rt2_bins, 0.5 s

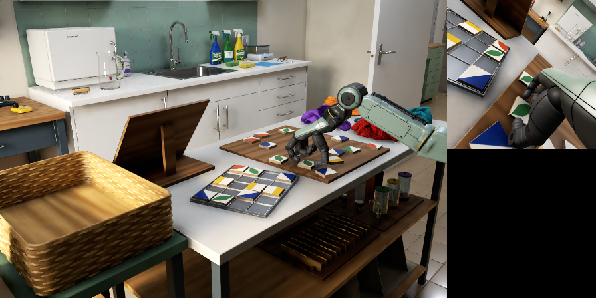R 499 188 17, 0 0 -100, 93 36 0, 31, tips 22 21 130, 21 91 132, 8 52 89, -13 48 79. Base. Camera -402 1028 488, 82 -48 -32, -51 -86 -2

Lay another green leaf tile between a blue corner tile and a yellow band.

0 128 128 126 128 128 128 198 129 132 127 129 125 127 128 128 128 128 128 128 128 128 128
